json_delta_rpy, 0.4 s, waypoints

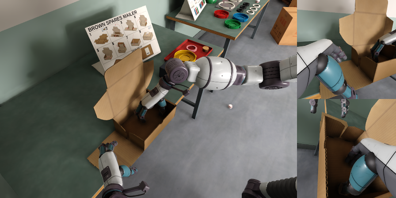R 627 14 802, 0 0 -100, 53 85 0, 68, tips 22 13 153, 30 102 154, 6 101 154. L 579 266 839, 17 -63 -76, -94 13 -32, 106, tips 21 5 154, 30 -121 155, 6 -121 154. Base. Camera 296 481 1540, 41 -54 -74, -80 -60 0

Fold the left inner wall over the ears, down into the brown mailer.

{"right": {"position": {"x": -0.8, "y": -0.7, "z": -11.6}, "rotation": {"roll": 0.4, "pitch": -0.2, "yaw": 0.1}, "thumb": {"thumb_x": -0.2, "thumb_y": 1.8, "thumb_z": 0.3}, "index": {"index_x": 0.0, "index_y": 0.0, "index_z": 0.2}, "middle": {"middle_x": -0.1, "middle_y": 2.0, "middle_z": 0.8}}, "left": {"position": {"x": -37.5, "y": 28.9, "z": -13.1}, "rotation": {"roll": 5.6, "pitch": -15.4, "yaw": -5.7}, "grip": 0.88, "thumb": {"thumb_x": 0.1, "thumb_y": -0.8, "thumb_z": 0.0}, "middle": {"middle_x": 0.0, "middle_y": 0.5, "middle_z": 0.0}}, "base": {"forward": -0.1, "left": 0.0, "turn_left": 0.0}}
